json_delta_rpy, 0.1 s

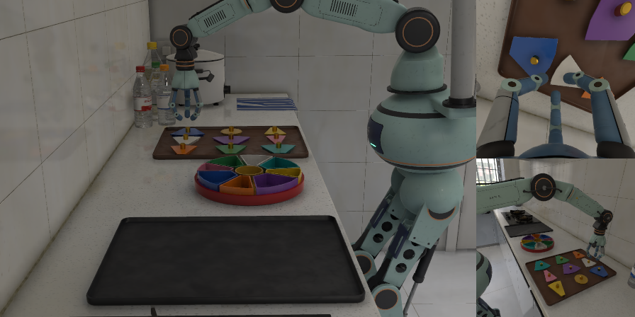R 660 -167 84, 1 0 -100, 0 100 0, 29, tips 0 -23 147, 20 11 146, -20 11 146. Base. Camera 496 1644 514, 0 -95 -30, -100 0 -1

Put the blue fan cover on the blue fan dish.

{"base": {"forward": 0.0, "left": -8.7, "turn_left": 0.0}}
